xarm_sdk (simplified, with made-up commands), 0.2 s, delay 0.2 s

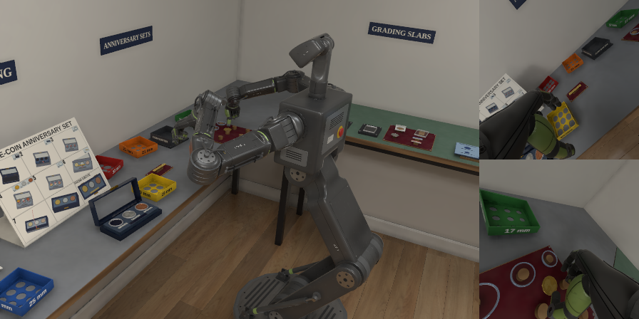R 605 -313 38, 1 -2 -100, 57 -82 2, 26, tips 16 19 106, 16 75 107, 6 44 74, -10 40 66, -22 39 60. L 381 280 202, -1 0 -100, -100 0 1, 77, tips 15 -1 125, 24 -93 125, 6 -93 125, -10 -40 66, -22 -39 60. Base. Camera -615 1521 944, 47 -76 -45, -83 -55 6
right.set_servo_cartesian([605.1, -312.8, 38.4, 178.9, 0.1, 34.4])
right.set_gripper_position(227)
right.move_thumb(16.3, 18.8, 106.5)
right.move_index(16.3, 75.2, 107.2)
right.move_middle(6.4, 43.6, 74.2)
right.move_ring(-10.3, 39.6, 65.9)
right.move_little(-21.6, 39.0, 59.6)
left.set_servo_cartesian([381.4, 279.7, 202.3, 179.6, 0.0, -90.1])
left.set_gripper_position(678)
left.move_thumb(14.7, -1.2, 124.5)
left.move_index(23.8, -92.5, 125.4)
left.move_middle(5.8, -93.0, 125.5)
left.move_ring(-9.6, -40.1, 66.0)
left.move_little(-21.7, -38.9, 59.7)
base.move(0.0, 0.0, 0.0)

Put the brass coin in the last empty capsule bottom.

right.set_servo_cartesian([603.5, -311.0, 35.2, 179.1, -0.1, 17.9])
right.set_gripper_position(240)
right.move_thumb(16.2, 17.5, 106.4)
right.move_index(16.4, 76.3, 107.2)
right.move_middle(6.4, 43.6, 74.3)
right.move_ring(-10.4, 39.7, 66.0)
right.move_little(-21.3, 38.9, 59.5)
left.set_servo_cartesian([381.9, 280.2, 201.9, 179.6, 0.0, -90.1])
left.set_gripper_position(675)
left.move_thumb(14.7, -1.1, 124.5)
left.move_index(23.8, -92.0, 125.1)
left.move_middle(5.8, -93.2, 125.5)
left.move_ring(-9.7, -40.1, 65.8)
left.move_little(-21.5, -38.9, 59.2)
base.move(0.0, 0.1, 0.0)
